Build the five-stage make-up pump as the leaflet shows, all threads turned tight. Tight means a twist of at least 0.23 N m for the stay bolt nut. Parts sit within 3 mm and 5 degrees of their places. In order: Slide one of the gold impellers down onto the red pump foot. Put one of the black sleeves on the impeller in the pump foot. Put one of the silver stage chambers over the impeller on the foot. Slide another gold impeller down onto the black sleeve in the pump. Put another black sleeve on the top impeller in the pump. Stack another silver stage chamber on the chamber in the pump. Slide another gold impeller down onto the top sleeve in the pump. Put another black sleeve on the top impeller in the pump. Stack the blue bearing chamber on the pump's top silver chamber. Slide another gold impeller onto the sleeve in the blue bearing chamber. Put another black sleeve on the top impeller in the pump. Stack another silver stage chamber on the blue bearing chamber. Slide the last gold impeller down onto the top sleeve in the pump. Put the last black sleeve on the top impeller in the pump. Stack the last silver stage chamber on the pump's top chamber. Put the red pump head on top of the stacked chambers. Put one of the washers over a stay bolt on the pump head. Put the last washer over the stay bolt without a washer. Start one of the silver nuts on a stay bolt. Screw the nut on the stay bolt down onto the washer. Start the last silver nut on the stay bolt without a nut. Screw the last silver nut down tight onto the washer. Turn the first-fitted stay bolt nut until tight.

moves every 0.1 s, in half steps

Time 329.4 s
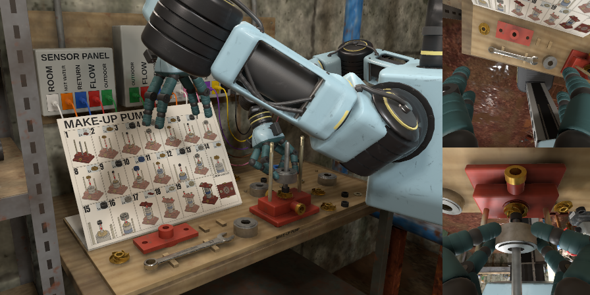C516 R540587487532583455581500558030t518477609i519523609m481533633r481466633e594516525 L481538441500600500565500576112t519566631i519434631m481434631r481566631e495496367

R503542501
hold
hold
hold
hold
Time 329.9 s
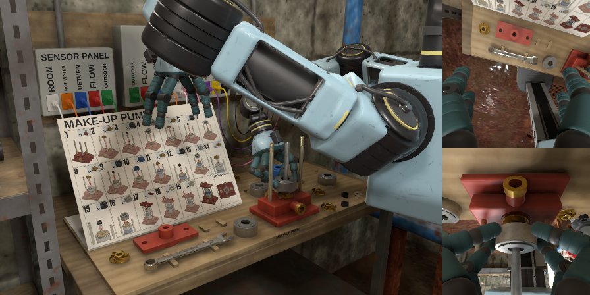C516 R540591487532584455581500558030t518477609i519523609m481533633r481466633e594519525 L481538441500600500565500576112t519566631i519434631m481434631r481566631e495496367

R504506498
R504512498
R504518498
R502520499
